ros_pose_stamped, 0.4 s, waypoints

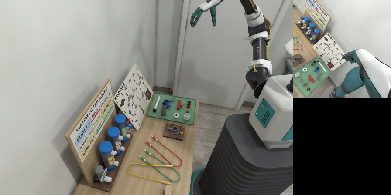R 234 -491 630, 0 0 -100, 100 0 0, 96, tips 15 -12 123, 21 106 124, 4 106 125, -13 107 122, -28 104 102. Base. Camera 619 494 1001, -5 -74 -67, -100 7 -1
pose: {position: {x: 0.2335, y: -0.4905, z: 0.6299}, orientation: {x: -0.707, y: -0.707, z: -0.001, w: 0.000}}
gripper: {position: 0.0960}
thumb: {thumb_x: 0.0149, thumb_y: -0.0120, thumb_z: 0.1231}
index: {index_x: 0.0211, index_y: 0.1056, index_z: 0.1243}
middle: {middle_x: 0.0039, middle_y: 0.1063, middle_z: 0.1253}
ring: {ring_x: -0.0126, ring_y: 0.1067, ring_z: 0.1216}
little: {little_x: -0.0281, little_y: 0.1043, little_z: 0.1022}
base: {forward: 0.0000, left: 0.0000, turn_left: 0.000}

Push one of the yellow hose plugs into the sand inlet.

gripper: {position: 0.0853}
index: {index_x: 0.0171, index_y: 0.1056, index_z: 0.1243}
middle: {middle_x: 0.0039, middle_y: 0.0619, middle_z: 0.1103}
ring: {ring_x: -0.0126, ring_y: 0.0647, ring_z: 0.1156}
little: {little_x: -0.0261, little_y: 0.0803, little_z: 0.1092}
